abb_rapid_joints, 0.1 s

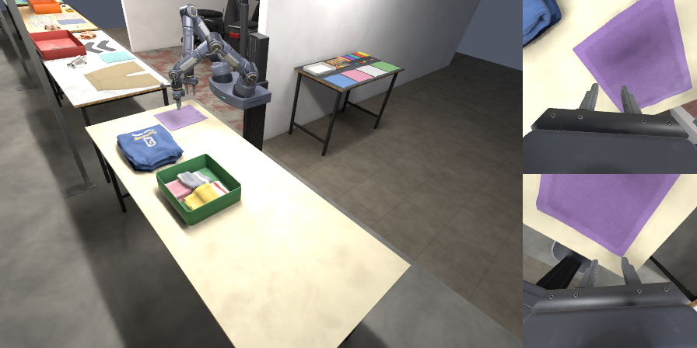R joints -15 34 2 126 -40 32 13, 348 -118 119, 0 0 -100, 64 -77 0, 42. L joints -17 53 2 85 -27 52 5, 516 50 129, -1 0 -100, -53 -85 0, 41. Torso joints 576. Base. Camera 1211 1706 1045, -51 -57 -64, -78 62 8
T_ROB_R: MoveAbsJ [-15.0,34.3,1.7,125.6,-40.0,32.5,12.9], vmax, fine, tool0;
T_ROB_R: g_MoveTo 41.6;
T_ROB_L: MoveAbsJ [-16.8,53.0,2.5,84.8,-26.9,52.3,4.7], vmax, fine, tool0;
T_ROB_L: g_MoveTo 41.4;
Set_torso [576.2];
Set_base [0.0,0.0,0.0];

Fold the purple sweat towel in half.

T_ROB_R: MoveAbsJ [-18.2,35.4,0.2,124.5,-37.6,32.4,20.6], vmax, fine, tool0;
T_ROB_R: g_MoveTo 44.6;
T_ROB_L: MoveAbsJ [-18.4,57.0,0.8,77.9,-24.6,54.3,11.2], vmax, fine, tool0;
